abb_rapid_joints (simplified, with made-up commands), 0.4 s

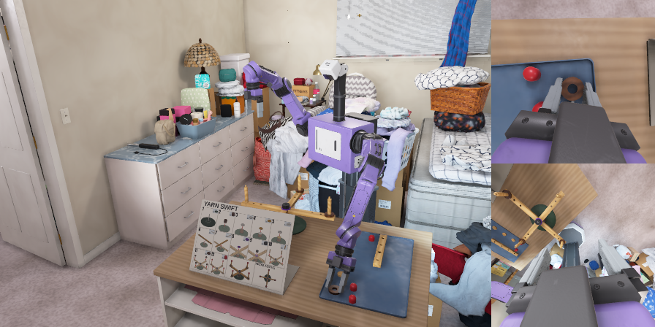R joints 153 9 43 54 27 -139 83, 497 -132 1338, 0 0 -100, 0 -100 0, 94. L joints 97 44 20 42 -16 -33 -1, 644 609 822, 46 16 -87, 33 -94 0, 41. Torso joints 752. Base. Camera 1498 1486 1770, -47 -81 -34, -85 52 -6
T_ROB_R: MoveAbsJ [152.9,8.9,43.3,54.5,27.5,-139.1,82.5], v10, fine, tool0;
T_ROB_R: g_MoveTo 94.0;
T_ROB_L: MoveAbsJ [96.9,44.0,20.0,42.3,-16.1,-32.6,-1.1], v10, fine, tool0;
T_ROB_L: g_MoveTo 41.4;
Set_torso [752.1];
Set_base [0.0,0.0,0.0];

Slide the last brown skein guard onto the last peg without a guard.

T_ROB_R: MoveAbsJ [153.1,9.2,43.3,54.8,27.3,-139.0,82.4], v10, fine, tool0;
T_ROB_L: MoveAbsJ [108.2,44.8,14.5,55.0,-21.5,-29.5,-0.3], v150, fine, tool0;
T_ROB_L: g_MoveTo 31.7;
